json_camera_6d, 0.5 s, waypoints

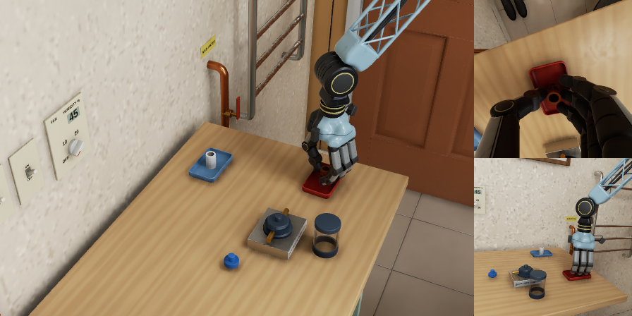R 225 28 1677, 0 79 61, 70 44 -57, 24, tips 0 -23 175, 30 20 177, 0 24 178, -30 19 177. Camera 1083, 0 -79 -61
{"arm": {"position": [0.225, 0.028, 1.677], "rotation": [0.717, -0.424, 0.554, 0.697, 0.439, -0.567], "gripper": 0.024, "thumb": [0.000, -0.023, 0.175], "index": [0.030, 0.020, 0.177], "middle": [0.000, 0.024, 0.178], "ring": [-0.030, 0.019, 0.177]}}

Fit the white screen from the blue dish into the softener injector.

{"arm": {"position": [0.223, 0.018, 1.668], "rotation": [0.717, -0.424, 0.554, 0.697, 0.439, -0.567], "gripper": 0.052, "thumb": [0.000, -0.040, 0.177], "index": [0.030, 0.037, 0.178], "middle": [0.000, 0.038, 0.178], "ring": [-0.030, 0.037, 0.178]}}
